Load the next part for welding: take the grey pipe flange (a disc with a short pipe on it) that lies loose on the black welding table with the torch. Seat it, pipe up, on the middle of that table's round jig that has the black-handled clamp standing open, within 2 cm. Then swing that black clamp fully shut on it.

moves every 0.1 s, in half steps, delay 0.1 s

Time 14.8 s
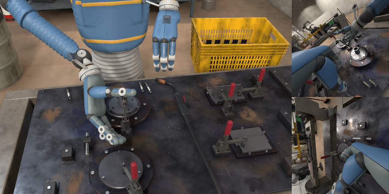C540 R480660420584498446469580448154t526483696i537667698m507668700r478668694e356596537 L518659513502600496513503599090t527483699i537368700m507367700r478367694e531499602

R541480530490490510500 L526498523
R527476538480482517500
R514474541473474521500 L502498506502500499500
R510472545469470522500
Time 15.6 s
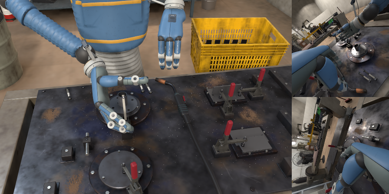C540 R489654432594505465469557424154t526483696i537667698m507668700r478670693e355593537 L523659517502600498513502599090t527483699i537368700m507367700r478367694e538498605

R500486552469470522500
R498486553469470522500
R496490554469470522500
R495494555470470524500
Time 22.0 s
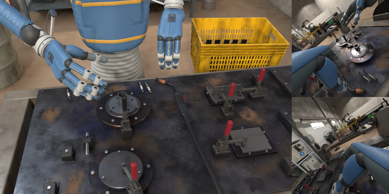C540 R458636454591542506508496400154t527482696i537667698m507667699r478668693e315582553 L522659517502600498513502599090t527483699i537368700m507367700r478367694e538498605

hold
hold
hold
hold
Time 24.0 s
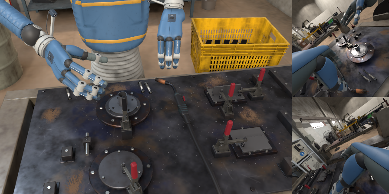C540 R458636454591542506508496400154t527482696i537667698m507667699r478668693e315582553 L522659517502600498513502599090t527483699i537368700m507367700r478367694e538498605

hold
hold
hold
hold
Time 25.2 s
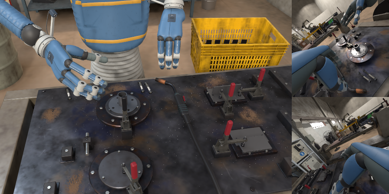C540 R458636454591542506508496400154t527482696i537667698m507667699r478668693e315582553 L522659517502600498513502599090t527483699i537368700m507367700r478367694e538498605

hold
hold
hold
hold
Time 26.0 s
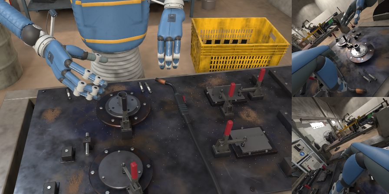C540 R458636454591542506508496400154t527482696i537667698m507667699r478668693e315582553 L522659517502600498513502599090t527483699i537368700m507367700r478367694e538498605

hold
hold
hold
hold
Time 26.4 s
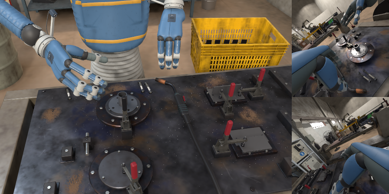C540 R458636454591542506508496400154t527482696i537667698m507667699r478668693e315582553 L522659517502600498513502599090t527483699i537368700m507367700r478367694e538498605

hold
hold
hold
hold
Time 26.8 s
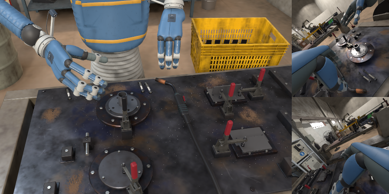C540 R458636454591542506508496400154t527482696i537667698m507667699r478668693e315582553 L522659517502600498513502599090t527483699i537368700m507367700r478367694e538498605

hold
hold
hold
hold
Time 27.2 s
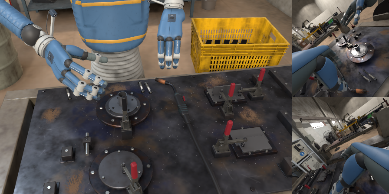C540 R458636454591542506508496400154t527482696i537667698m507667699r478668693e315582553 L522659517502600498513502599090t527483699i537368700m507367700r478367694e538498605

hold
hold
hold
hold
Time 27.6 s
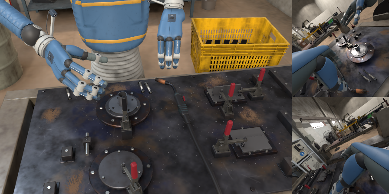C540 R458636454591542506508496400154t527482696i537667698m507667699r478668693e315582553 L522659517502600498513502599090t527483699i537368700m507367700r478367694e538498605

hold
hold
hold
hold
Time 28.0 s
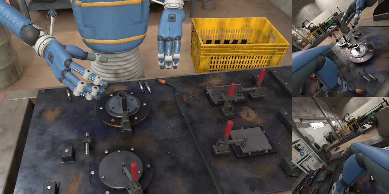C540 R458636454591542506508496400154t527482696i537667698m507667699r478668693e315582553 L522659517502600498513502599090t527483699i537368700m507367700r478367694e538498605

hold
hold
hold
hold
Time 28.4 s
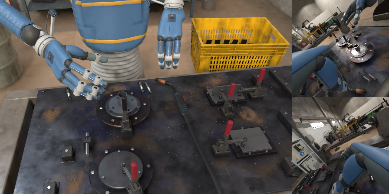C540 R458636454591542506508496400154t527482696i537667698m507667699r478668693e315582553 L522659517502600498513502599090t527483699i537368700m507367700r478367694e538498605

hold
hold
hold
hold
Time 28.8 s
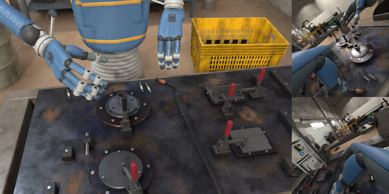C540 R458636454591542506508496400154t527482696i537667698m507667699r478668693e315582553 L522659517502600498513502599090t527483699i537368700m507367700r478367694e538498605

hold
hold
hold
hold
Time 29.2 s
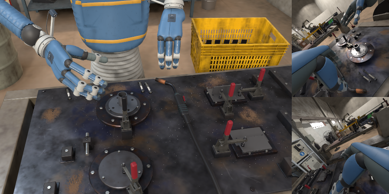C540 R458636454591542506508496400154t527482696i537667698m507667699r478668693e315582553 L522659517502600498513502599090t527483699i537368700m507367700r478367694e538498605

hold
hold
hold
hold
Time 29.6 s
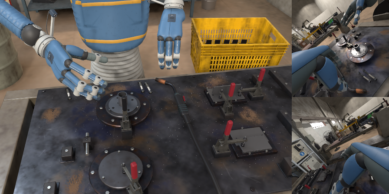C540 R458636454591542506508496400154t527482696i537667698m507667699r478668693e315582553 L522659517502600498513502599090t527483699i537368700m507367700r478367694e538498605

hold
hold
hold
hold
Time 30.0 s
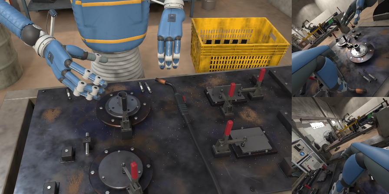C540 R458636454591542506508496400154t527482696i537667698m507667699r478668693e315582553 L522659517502600498513502599090t527483699i537368700m507367700r478367694e538498605

hold
hold
hold
hold
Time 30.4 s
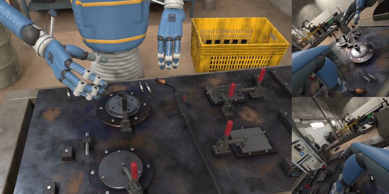C540 R458636454591542506508496400154t527482696i537667698m507667699r478668693e315582553 L522659517502600498513502599090t527483699i537368700m507367700r478367694e538498605

hold
hold
hold
hold
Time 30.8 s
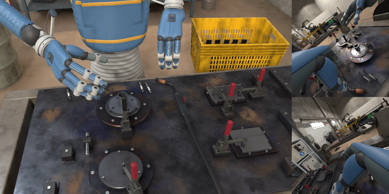C540 R458636454591542506508496400154t527482696i537667698m507667699r478668693e315582553 L522659517502600498513502599090t527483699i537368700m507367700r478367694e538498605

hold
hold
hold
hold
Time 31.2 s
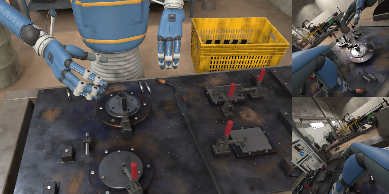C540 R458636454591542506508496400154t527482696i537667698m507667699r478668693e315582553 L522659517502600498513502599090t527483699i537368700m507367700r478367694e538498605

done
